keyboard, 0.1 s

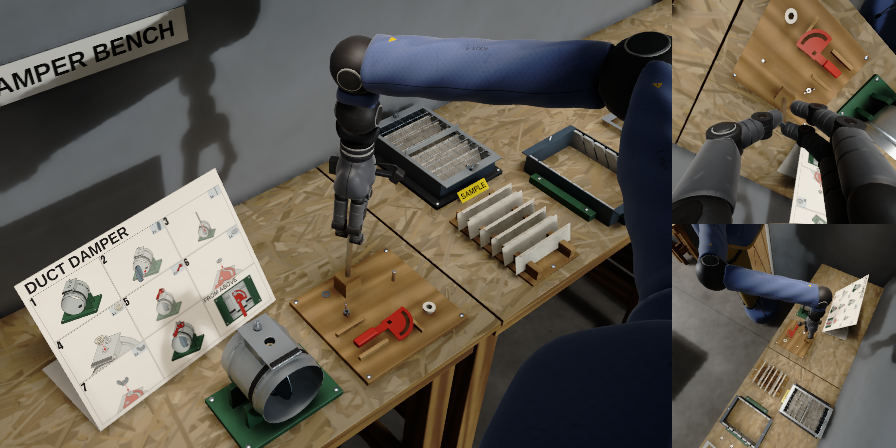R 40 996 1059, 0 100 0, -32 0 -95, 3, tips 0 -13 177, 15 18 178, -15 7 175. Base. Camera 2086, 0 68 73, 100 0 0

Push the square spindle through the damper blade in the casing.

> a1 r16 s2 x3
